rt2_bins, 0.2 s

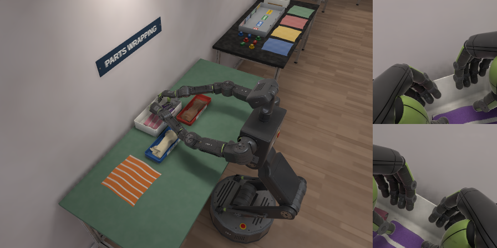R 785 -73 67, 39 23 -89, 90 9 42, 29, tips 15 25 124, 21 69 125, 4 69 125, -13 70 122, -27 71 109. L 782 -11 63, 37 -51 -78, -90 0 -43, 29, tips 15 -24 124, 21 -69 125, 4 -69 125, -13 -69 122, -28 -71 110. Base. Camera -168 1079 1407, 37 -58 -73, -85 -53 -1

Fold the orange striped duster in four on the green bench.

0 123 127 142 126 135 127 178 128 128 128 128 128 128 128 128 128 128 128 128 128 128 128 121 132 142 132 133 128 177 128 128 128 128 128 128 128 128 128 128 128 128 128 128 128 128 128 128
